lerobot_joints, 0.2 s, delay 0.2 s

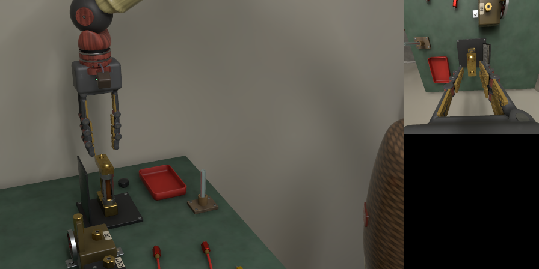R joints -3 45 16 63 0 56 58, 774 43 173, -1 0 -100, 82 57 -1, 41. Torso joints 309. Camera 369 987 654, 18 -89 -42, -98 -20 1
{"j1.pos": -3.2, "j2.pos": 44.7, "j3.pos": 16.2, "j4.pos": 62.9, "j5.pos": 0.1, "j6.pos": 56.4, "j7.pos": 58.3, "grip.pos": 31, "t1.pos": 309.0}

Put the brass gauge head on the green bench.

{"j1.pos": -3.3, "j2.pos": 45.4, "j3.pos": 16.6, "j4.pos": 62.8, "j5.pos": 0.1, "j6.pos": 55.3, "j7.pos": 58.4, "grip.pos": 31, "t1.pos": 309.0}
